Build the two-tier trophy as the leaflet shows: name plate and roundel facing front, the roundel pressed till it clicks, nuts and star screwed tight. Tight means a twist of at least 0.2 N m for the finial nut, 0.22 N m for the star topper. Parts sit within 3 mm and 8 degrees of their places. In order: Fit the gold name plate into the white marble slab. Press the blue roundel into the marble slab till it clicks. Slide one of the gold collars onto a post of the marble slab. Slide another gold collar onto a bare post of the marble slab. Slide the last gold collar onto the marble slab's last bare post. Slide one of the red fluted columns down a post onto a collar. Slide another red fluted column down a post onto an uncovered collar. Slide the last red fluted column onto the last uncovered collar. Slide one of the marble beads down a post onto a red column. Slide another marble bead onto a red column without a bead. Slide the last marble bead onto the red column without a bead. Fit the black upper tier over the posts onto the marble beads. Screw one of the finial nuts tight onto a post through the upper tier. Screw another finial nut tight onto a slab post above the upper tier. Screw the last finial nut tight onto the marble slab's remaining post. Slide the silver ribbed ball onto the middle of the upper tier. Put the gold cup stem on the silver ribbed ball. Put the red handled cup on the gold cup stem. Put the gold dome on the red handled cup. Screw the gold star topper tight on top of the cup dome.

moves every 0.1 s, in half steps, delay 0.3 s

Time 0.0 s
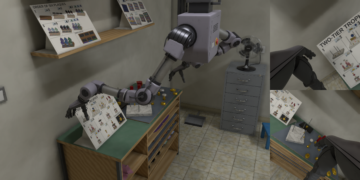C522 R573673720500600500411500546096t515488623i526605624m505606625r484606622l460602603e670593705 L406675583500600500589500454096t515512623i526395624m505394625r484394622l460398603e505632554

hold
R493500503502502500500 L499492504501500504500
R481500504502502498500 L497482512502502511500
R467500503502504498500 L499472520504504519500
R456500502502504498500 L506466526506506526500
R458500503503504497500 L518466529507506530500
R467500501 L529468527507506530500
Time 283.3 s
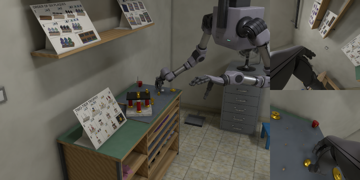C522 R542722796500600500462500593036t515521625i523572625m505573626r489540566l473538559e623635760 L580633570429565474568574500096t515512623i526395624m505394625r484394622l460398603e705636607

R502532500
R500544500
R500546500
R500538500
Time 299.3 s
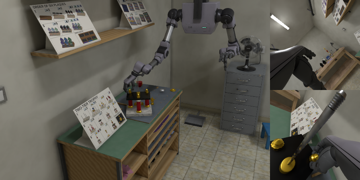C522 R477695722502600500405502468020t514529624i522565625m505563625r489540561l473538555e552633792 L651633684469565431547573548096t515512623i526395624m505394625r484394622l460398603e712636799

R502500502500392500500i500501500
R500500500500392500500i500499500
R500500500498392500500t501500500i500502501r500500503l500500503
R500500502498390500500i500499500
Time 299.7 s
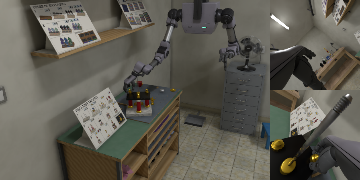C522 R478695722501600500413501451024t515528624i522567625m505566625r489541563l473538556e551634795 L651633684469565431547573549096t515512623i526395624m505394625r484394622l460398603e712636799

R499500504500388498500i500497500
R502500502498436498500
R502500500498520498500i500501500
R504504501498582498500t501515496i500496499m500494498r500500499l500500499
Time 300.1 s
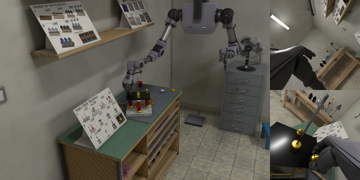C522 R477695722500600501471501404025t516527624i522568625m505566625r489540565l473538559e540631801 L651633684469565431547574548096t515512623i526395624m505394625r484394622l460398603e712636799

R502502498498604500500t502527490i499489496m500488495r500500497l500500497
R498500498500608502500t504537483i499482494m500482492
R498500498502606502500t504535484r500500497
R497498497502610502500t503527490i499487496m500487495l500500499
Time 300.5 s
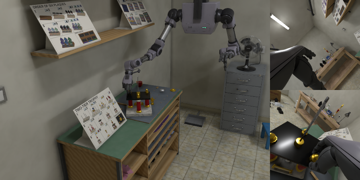C522 R478695723501600501463501407021t515530624i522566625m505566625r489541565l473538559e543633801 L651633684469565431547573548096t515512623i526395624m505394625r484394622l460398603e712636799

R497498497502612502500t502509497i500496499m500496498r500500501l500500501
R496498499502600502500t501500500i500501500m500501500
R496498499502526502500t501500500
R498498500502442502500
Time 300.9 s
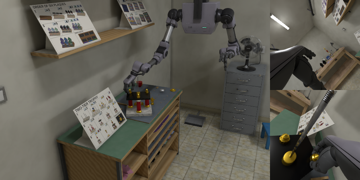C522 R478695722502600500409501458019t514531624i522565624m505565625r489541562l473538556e552633792 L651633684469565431547573548096t515512623i526395624m505394625r484394622l460398603e712636799

R499500504500398500500
R500500502500392500500
R500500500500390500500t499502499
R500500502500392500500t498500500i500502501m500501501r500499503l500499502
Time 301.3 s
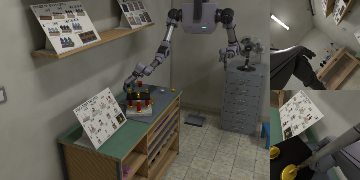C522 R477695722501600500405501469023t515528624i522566625m505566625r489541563l473538557e552633792 L651633684469565431547574548096t515512623i526395624m505394625r484394622l460398603e712636799

R497500503498390500500i500499501
R497500503498390498500t498499501i500497501r500500502l500500502
R502500500498436498500i500496500
R504500501498516498500t501507499i500497499m500496499
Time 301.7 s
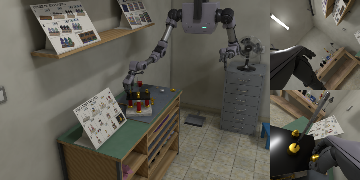C522 R478695722500600501453501412023t516528624i522566625m505566625r489540564l473538558e543633800 L651633684469565431547573548096t515512623i526395624m505394625r484394622l460398603e712636799

R506504501500582498500t503523493i499491497m500490496r500500497l500500498
R502502500500604500500t504534486i499485494m500484493
R498500498500608500500t504530488r500500497l500500497
R498500498500608502500i499484495r500500497
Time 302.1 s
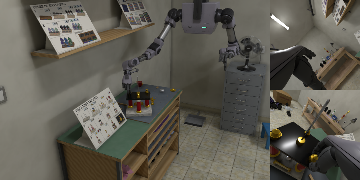C522 R477695722500600501489501401024t514527625i522565626m505566625r489540566l473538560e536628799 L650633684469565431547574548096t515512623i526395624m505394625r484394622l460398603e712636799

R498500498500610502500t503522492i499488496m500489496r500500498
R497500497502610502500t501508498i500496499m500496499r500500501l500500501
R497498497502600502500t500500499i500501500m500501500
R498498498502524502500t501500500
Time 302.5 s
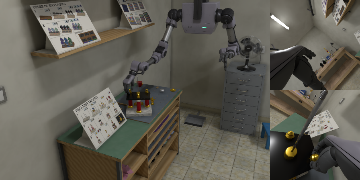C522 R478695722502600500424501435019t514531624i522565625m505564624r489540562l473538557e548634798 L651633684469565431547573548096t515512623i526395624m505394625r484394622l460398603e712636799

R500500500502442502500t501501500i500502500m500501500
R499500504502398500500t501501500m500501500
R500500502500390500500i500501500
R500500500498392500500
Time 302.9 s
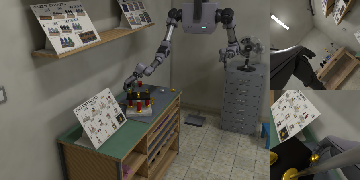C522 R477695722501600499401501485023t513528624i522565625m505566625r489540563l473538558e552632789 L651633683469565431547574548096t515512623i526395624m505394625r484394622l460398603e712636799

R500500502498392500500t500501500i500501501r500500503l500500502
R497500503500392500500t499500500i500498500m500497500
R497500503500390498500i500496500m500496500
Rt500501500i500495500m500496500
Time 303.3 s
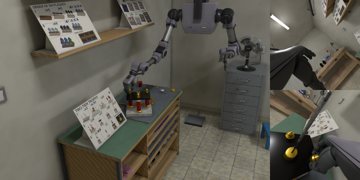C522 R478695722500600501445501417024t515528624i522567625m505567625r489540563l473538558e543633801 L651633684469565431547573548096t515512623i526395624m505394625r484394622l460398603e712636799

R502500500498518498500t501508498i500498499m500498499
R504502501498584498500t502522493i499491497m500493497r500500497l500500498
R504502501498608500500t504533487i499485495m500487494
R501500496500608500500t505531487i499483494m500486493r500500497l500500497
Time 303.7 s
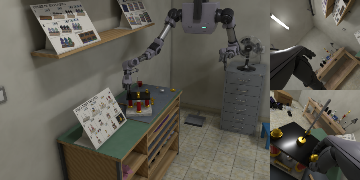C522 R477695722499600501499501400023t515527625i522565626m505564625r489540566l473538560e534626798 L650633684469565431547574548096t515512623i526395624m505394625r484394622l460398603e712636799

R501500496500606502500m500485493r500500497
R499500496500610502500t504523492i499487496m500489496r500500498
R499500496502612502500t501508498i500496499m500497499r500500501l500500501
R497498495502600502500t500500499i500501500m500501500
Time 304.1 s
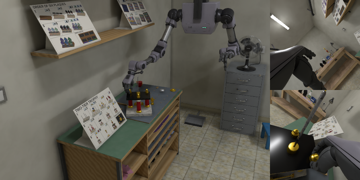C522 R477695723501600501439501421019t513531624i522565625m505564624r489540563l473538557e546634800 L651633684469565431547573548096t515512623i526395624m505394625r484394622l460398603e712636799

R498500498502524502500t500500499
R500500498500440500500t501501500i500502500m500501500
R500500502500398500500t501501500i500502500m500501500
R500500500500392500500
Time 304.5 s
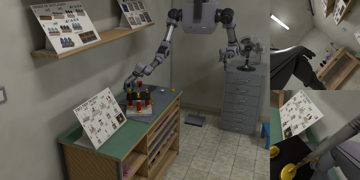C522 R477695722501600499401501485021t512529624i522565625m505564625r489540563l473538557e552632789 L651633684469565431547574548096t515512623i526395624m505394625r484394622l460398603e712636799

R500500500500392500500
R500500502500392500500t502500501i500502501m500501501r500500503l500500502
R500500502500392500500i500498501m500497501
R502500502500388498500t501500500i500496500m500496500
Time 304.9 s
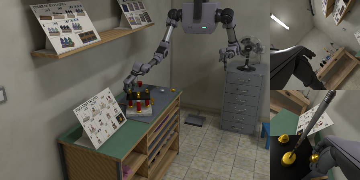C522 R478695722501600501430501428024t513528624i522567625m505566625r489540563l473538558e546634800 L651633684469565431547573548096t515512623i526395624m505394625r484394622l460398603e712636799

R502500500499410496500i499494500m500495500
R504500501499452496500t500507498i500497499m500498499
R504500501t501518495i499493498m500494497r500500497l500500498
Rt503528491i499489496m500490495
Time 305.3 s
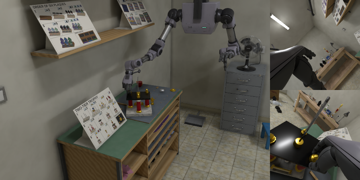C522 R477695722499600501499501400023t515527625i522566625m505564626r489540566l473538559e533625797 L651633684469565431547574548096t515512623i526395624m505394625r484394622l460398603e712636799

R502500500t504528490i499487496m500487494r500500497l500500497
R502500500500524500500t504528489i499486495m500486493r500500497
R502500498500566500500t504527490m500486494r500500497l500500498
R502500498500598500500t503524491i499488496m500488495r500500497l500500498
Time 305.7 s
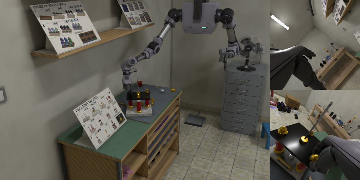C522 R477695723500600501511501401020t514530624i522565625m505564625r489540564l473538558e531623795 L651633684469565431547574548096t515512623i526395624m505394625r484394622l460398603e712636799

R500500498498606500500r500500497l500500498
R501500496498608500500t504522492i499489496m500489495l500500498
R501500496500608502500t504521493i499489497r500501497l500501498
R499500496502608502500t503516496i499492498m500492497
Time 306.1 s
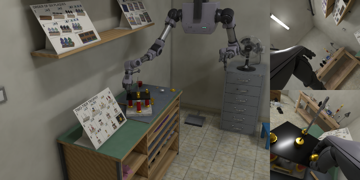C522 R477695723501600501472501404019t514531624i522565625m505564625r489540561l473538555e539630801 L651633684469565431547573549096t515512623i526395624m505394625r484394622l460398603e712636799

R498500498502612502500t500506498i500497499m500497499r500500501l500500501
R498500498502600502500t499500500i500501500m500501500
R498500498502524502500
R500500498500442500500t501500500i500501500m500501500
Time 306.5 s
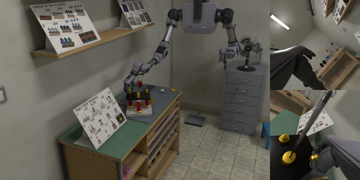C522 R477695722502600500409501458020t515530624i522565625m505563625r488541557l473539553e552633792 L651633684469565431547573548096t515512623i526395624m505394625r484394622l460398603e712636799

R500500502500398500500i500502500m500501500
R500500502500390502500t500500499i500503500m500502500
R500500500500392500500
R502500502500394500500t500499500m500501500r500499502l500500502
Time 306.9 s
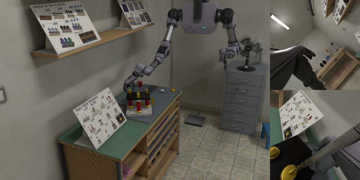C522 R477695722501600500405501469023t514528624i522566625m505565625r488541559l473538554e552633792 L651633684469565431547574548096t515512623i526395624m505394625r484394622l460398603e712636799

R500500502498390498500i500497500m500496500r500499507l500499505
R500500502498388498500
R500500502498436498500t500499500m500495500l500500503
R502500500498520498500i500497500m500501500
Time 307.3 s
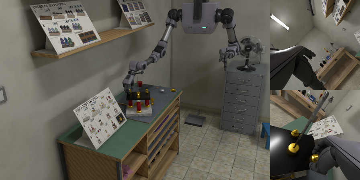C522 R478695722500600501453501412026t515527624i522568625m505567625r489540560l473538555e543633801 L651633684469565431547574548096t515512623i526395624m505394625r484394622l460398603e712636799

R506502501500584498500i500496500
R504502501500606500500t501506499i500498500m500497499
R500500498500608500500t502521494i499491497m500488496r500501498l500500498
R498500500500608502500t504533487i499485494m500481492r500500497
